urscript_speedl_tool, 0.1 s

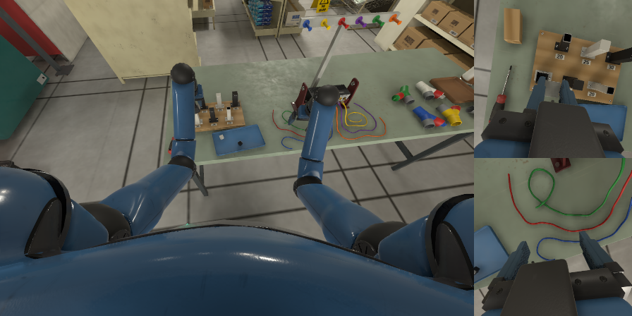R 305 577 510, 2 94 34, 100 0 -6, 94. L -196 538 595, -6 91 42, 99 0 15, 29. Camera 697, 0 88 48, 100 0 0

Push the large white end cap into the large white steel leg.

speedl(in_tool([0.000, 0.000, 0.000, 0.00, 0.00, 0.00]), a=5) # right
rq_move(0) # right
speedl(in_tool([0.039, -0.068, 0.018, -0.05, 0.00, 0.11]), a=5) # left
rq_move(255) # left
